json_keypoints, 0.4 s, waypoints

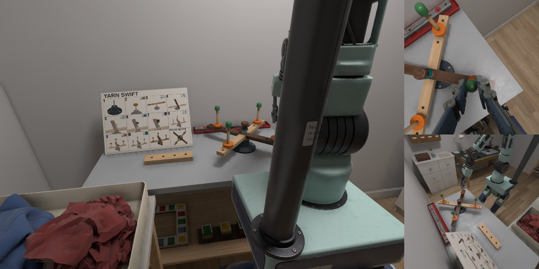R 409 -118 187, 32 -12 -94, -35 -94 0, 22. Base. Camera -299 287 487, 89 -11 -44, -14 -99 -3
{"arm": {"points": [370.5, -103.7, 299.8, 416.0, -98.1, 186.9, 401.4, -137.2, 186.8]}, "base": [0.0, 0.0, 0.000]}

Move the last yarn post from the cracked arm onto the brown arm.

{"arm": {"points": [370.8, -103.9, 291.9, 412.2, -108.1, 178.9, 405.2, -127.1, 178.8]}, "base": [-0.3, -0.1, 0.000]}
